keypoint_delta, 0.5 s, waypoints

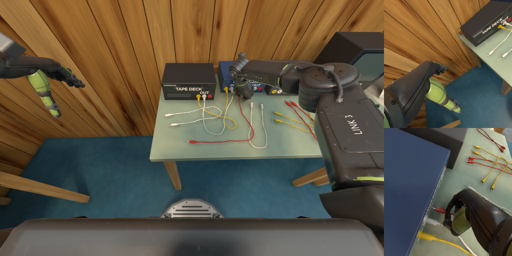R 254 492 571, -20 93 32, 96 25 -11, 0, tips 16 37 107, 19 52 108, 7 45 64, -10 43 57, -22 41 52. L -340 248 285, 0 100 0, 0 0 -100, 96, tips 15 12 123, 21 -106 124, 4 -106 125, -13 -107 122, -28 -104 102. Base. Head 0 54. Camera 1325, 0 81 59, 100 0 0

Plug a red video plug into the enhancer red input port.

R496503487503487534511489533t502506497i501495497m500500500r500500500l500500500 L500500500501499499501500499 B500500500 E499500
